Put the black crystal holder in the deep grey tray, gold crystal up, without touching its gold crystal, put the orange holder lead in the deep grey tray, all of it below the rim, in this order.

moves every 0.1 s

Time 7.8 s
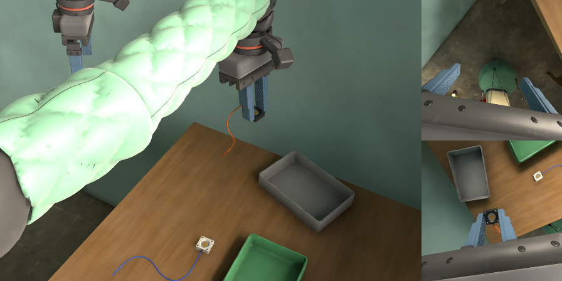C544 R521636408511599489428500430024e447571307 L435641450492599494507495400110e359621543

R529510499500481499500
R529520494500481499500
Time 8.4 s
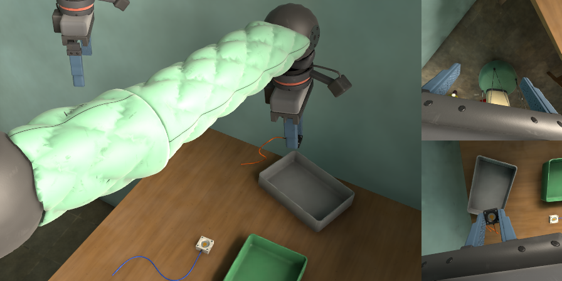C544 R541651404515599495466500406024e447578313 L435641450492599494508495400110e359621543

R527537485500480499500
R525534486500482499500
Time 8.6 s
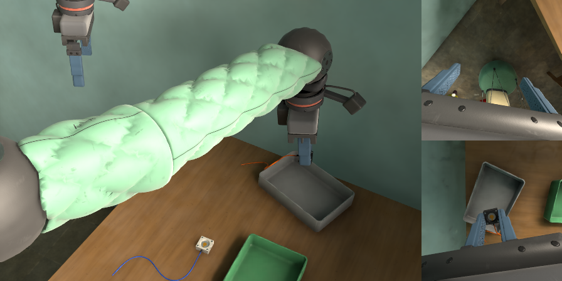C544 R546657401515599497477500403024e447582316 L435641450492600494508495400110e359621543

R522529486500484499500
R516522489500488499500 L499498499
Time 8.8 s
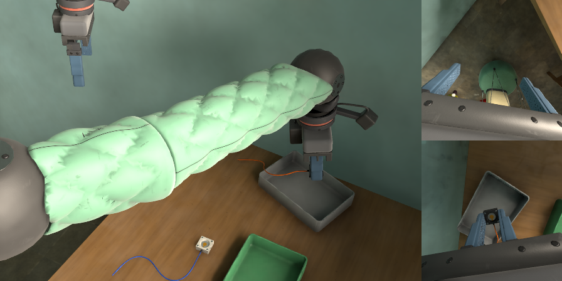C544 R552666398516599499492500400024e446586319 L435641450492599494507495400110e359621543

R510514492500492500500
R504506496
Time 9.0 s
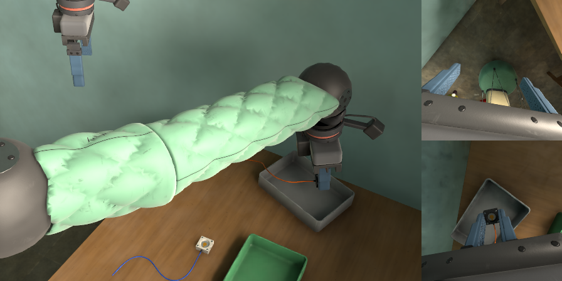C544 R555669397516599500498500400024e446588321 L435641450492599494507495400110e359621543

R500501498
R498499498500500499500
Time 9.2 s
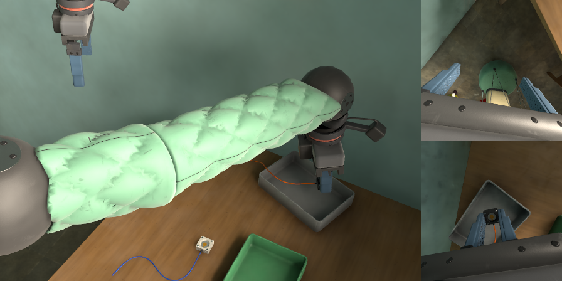C544 R555670396516599500500500400024e445589322 L435641450492599494507495400110e359621543

hold
hold
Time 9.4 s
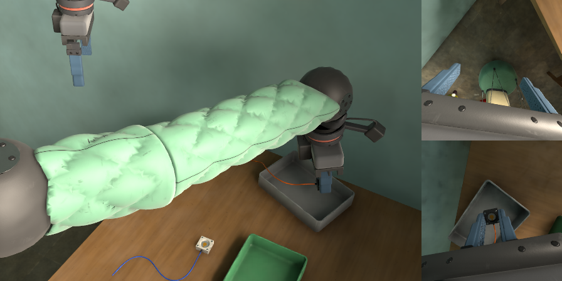C544 R555670396516599500500500400024e445589321 L435641450492599494507495400110e359621543

hold
R499501500
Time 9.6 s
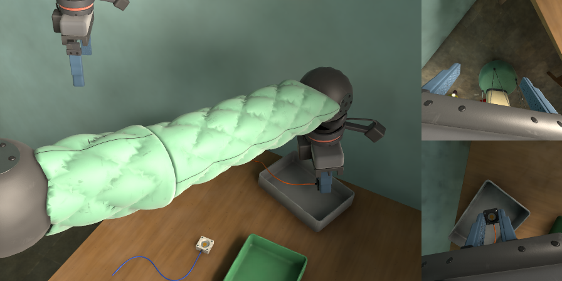C544 R555670396516599500500500400024e445589321 L435641450492599494507495400110e359621543

R500506500500499500500
R500513501500498500500
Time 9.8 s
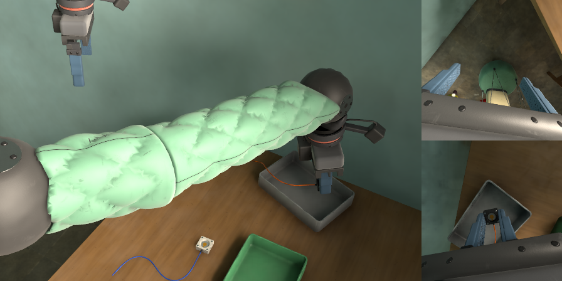C544 R555672397516599500500500400024e445589323 L435641450492599494507495400110e359621543

R500518500500498500500
R499517500
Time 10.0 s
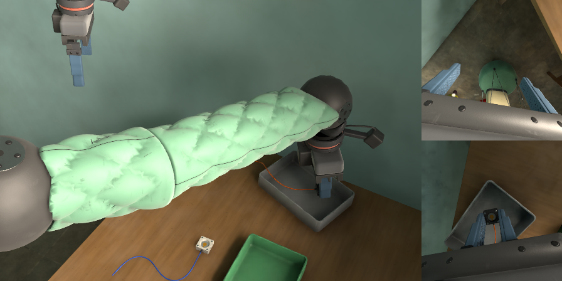C544 R556676397516599500502500400024e445592326 L435641450492599494507495400110e359621543

R498513500500499500500
R498509499
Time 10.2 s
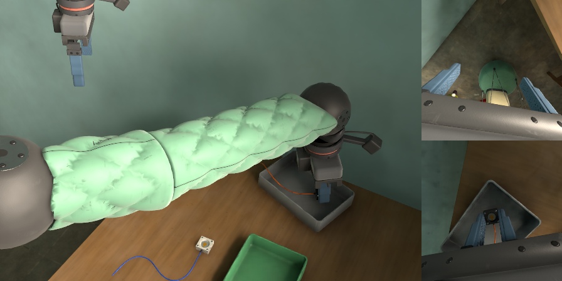C544 R556679397516599500502500400024e444594327 L435641450492599494507495400110e359621543

R498506498
R498502499
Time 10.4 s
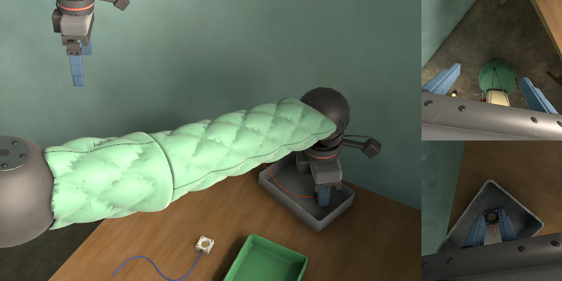C544 R556681397515599500503500400024e444595328 L435641450492599494507495400110e359621543

hold
hold
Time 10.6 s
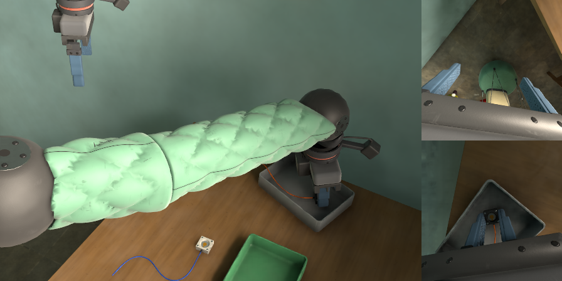C544 R556682397515599500503500400024e444595329 L435641450492599494507495400110e359621543

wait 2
R498498498501500500510
hold
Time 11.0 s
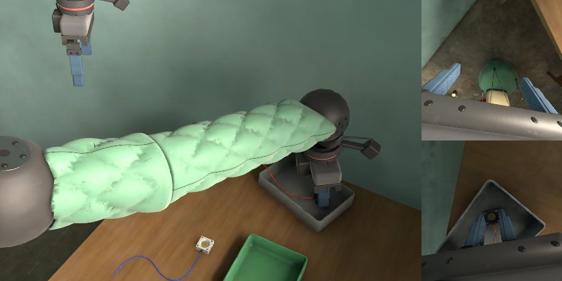C544 R556682397515599501503501400025e444595329 L435641450492599494507495400110e359621543

R498497498500500500500
R498497499
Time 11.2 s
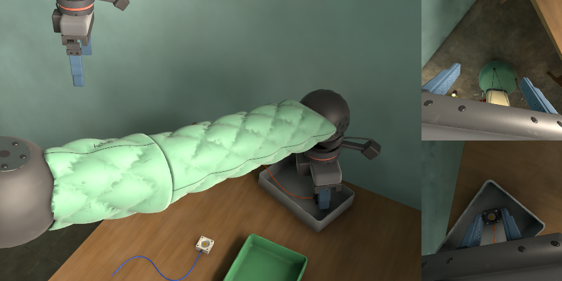C544 R556682397515599501503500400034e444595329 L435641450492599494508495400110e359621543

R498496499
R497493500500502500500
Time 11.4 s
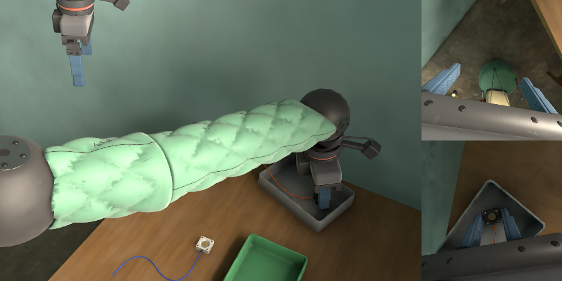C544 R556682397515599501503500400034e444595329 L435641450492599494507495400110e359621543

R497487500500504500500
R495476502500507501500
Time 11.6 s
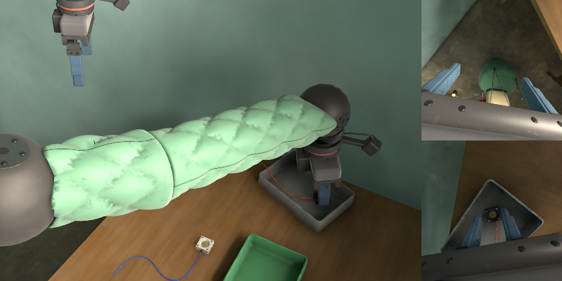C544 R556680397515599500500500400034e444594328 L435641450492599494507495400110e359621543

R493468505501510502500
R488470510501512503500
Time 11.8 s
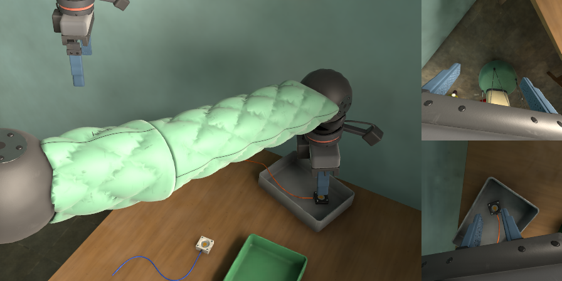C544 R554672399513599499491501400034e445590327 L435641450492599494507495400110e359621543

R484478513501514503500
R480487519501516503500
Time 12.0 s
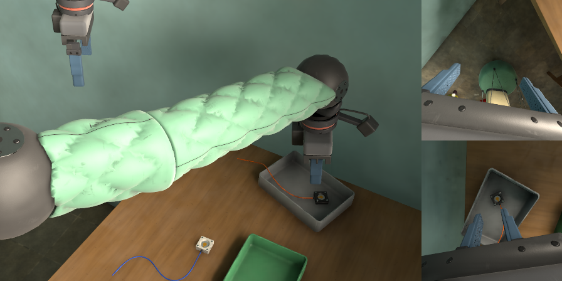C544 R552669402512599499483501401034e445588327 L435641450492599494507495400110e359621543

R479494521502518503500
R476499524502519504500
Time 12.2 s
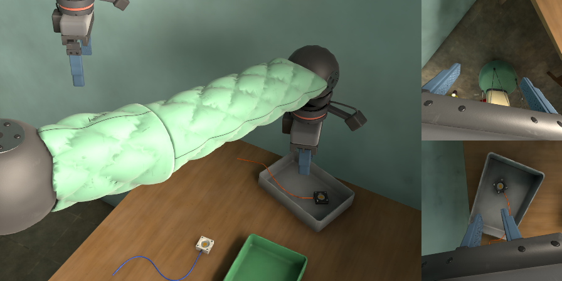C544 R547668408509600499467502406034e445588328 L435641450492599494507495400110e359621543

R475500525502519504500
R473500527502518504500
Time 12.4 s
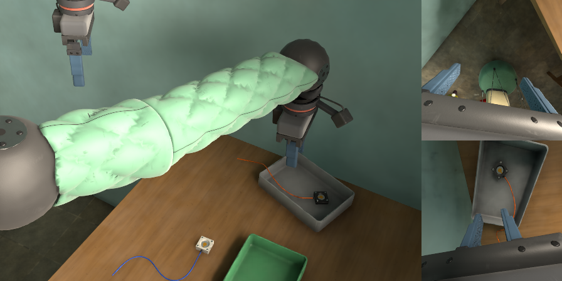C544 R542668413506600499454502411034e445588329 L435641450492599494507495400110e359621543

R472500527502518504500
R474500525501517503500
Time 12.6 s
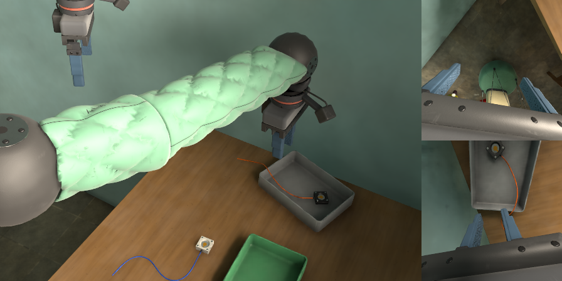C544 R536669419503600500443501418034e445589331 L435641450492599494507495400110e359621543

R477500523501516503500
R483499517501512502500
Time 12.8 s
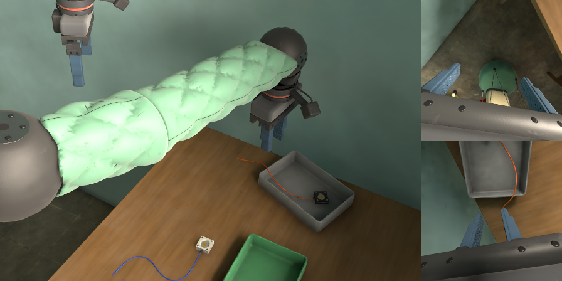C544 R533669423501600500436501423034e444590333 L435641450492599494507495400110e359621543

R489499510501508502500
R495498503
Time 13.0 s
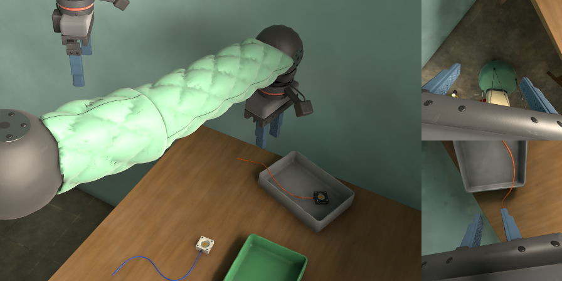C544 R531669426500600500431500428034e444590334 L435641450492599494507495400110e359621543

R497498501
hold
hold
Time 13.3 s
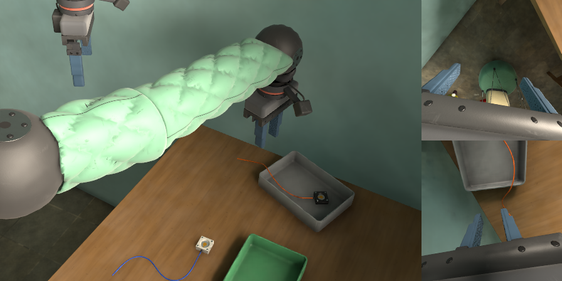C544 R530669426500600500431500428034e444590334 L435641450492599494508495400110e359621543

R497500496500501499500
R494503492
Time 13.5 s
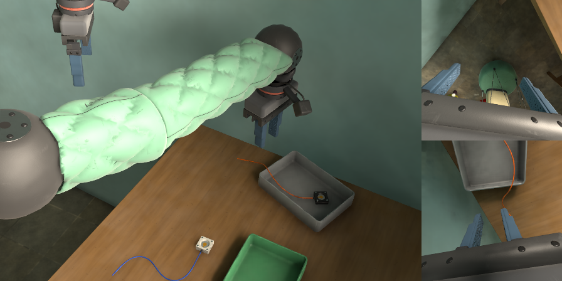C544 R530669426500600500431500428034e444590334 L435641450492599494508495400110e359621543

R492508487500503500500
R491512485500504500500
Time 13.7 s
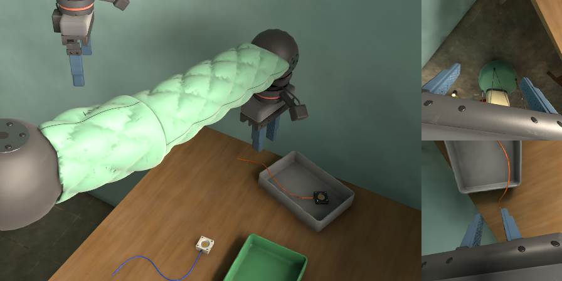C544 R529671424500600500430500429034e444591330 L435641450492599494507495400110e359621543

R493515488
R495516494
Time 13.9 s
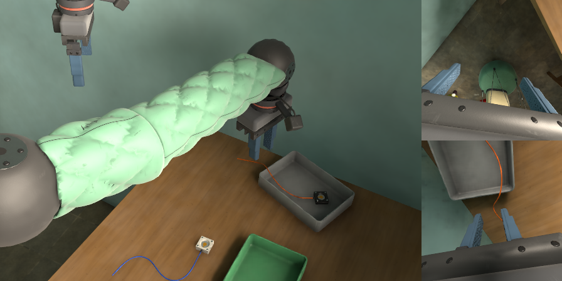C544 R527675421500600500428500431034e444593327 L435641450492600494508495400110e359621543

R497517498
R499516499
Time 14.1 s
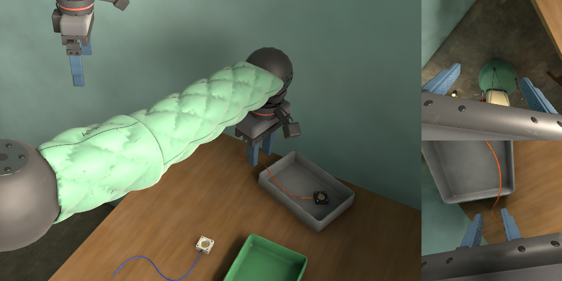C544 R527679421500600500428500431034e444595328 L435641450492599494507495400110e359621543

R499513499
R499509499
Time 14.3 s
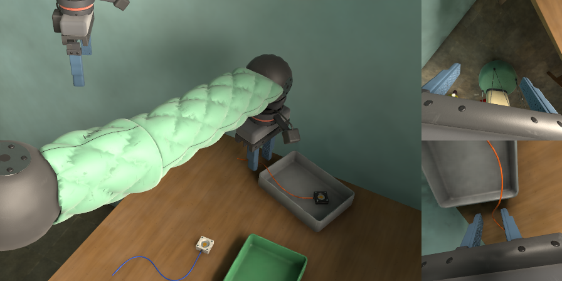C544 R527681421500600500428500431034e443597329 L435641450492599494507495400110e359621543

R498504499
hold
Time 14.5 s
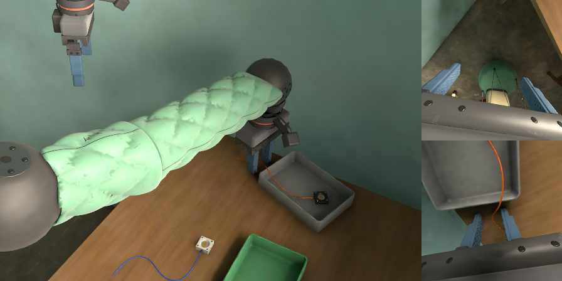C544 R527683421500600500428500431034e443597329 L435641450492599494507495400110e359621543

R499498499
hold
R499498499500500500466
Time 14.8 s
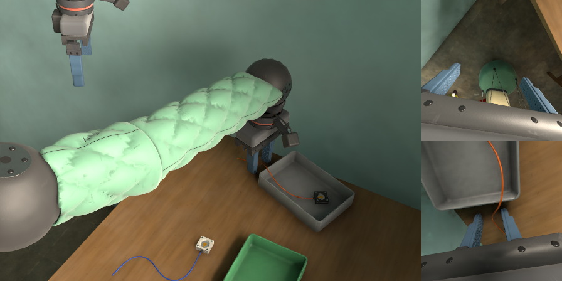C544 R527684421500600500428500431034e443597329 L435641450492599494507495400110e359621543

hold
hold
